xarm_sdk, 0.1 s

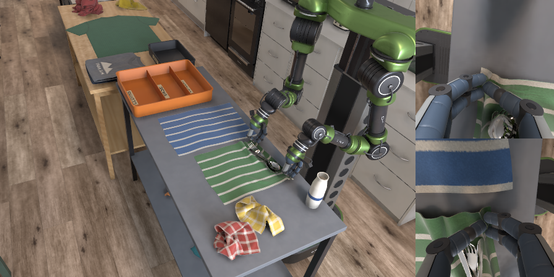R 365 -69 19, -2 0 -100, -100 -1 2, 0, tips 0 -6 143, 12 7 145, -12 7 145. L 342 182 18, -1 0 -100, 99 11 -1, 0, tips 0 6 142, 12 -7 145, -12 -7 145. Base. Camera 1150 924 1083, -35 -67 -65, -90 42 5
right.set_servo_cartesian([365.3, -68.5, 19.0, 179.1, 0.0, -89.7])
right.set_gripper_position(0)
right.move_thumb(0.0, -6.2, 142.9)
right.move_index(11.5, 7.2, 144.7)
right.move_middle(-11.5, 6.8, 144.6)
left.set_servo_cartesian([341.9, 181.7, 18.4, -179.7, -0.2, 96.6])
left.set_gripper_position(0)
left.move_thumb(0.0, 5.9, 142.5)
left.move_index(11.5, -6.6, 144.9)
left.move_middle(-11.5, -7.2, 144.5)
base.move(0.0, 0.0, 0.0)

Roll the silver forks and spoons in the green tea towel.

right.set_servo_cartesian([366.8, -68.4, 26.6, 177.8, 0.0, -89.7])
right.move_thumb(0.0, 1.5, 139.9)
right.move_index(11.5, 1.6, 142.6)
right.move_middle(-11.5, 1.6, 142.6)
left.set_servo_cartesian([345.3, 182.0, 25.9, -178.1, -0.3, 96.6])
left.set_gripper_position(3)
left.move_thumb(0.0, -0.6, 139.6)
left.move_index(11.5, -1.1, 142.7)
left.move_middle(-11.5, -2.5, 142.4)
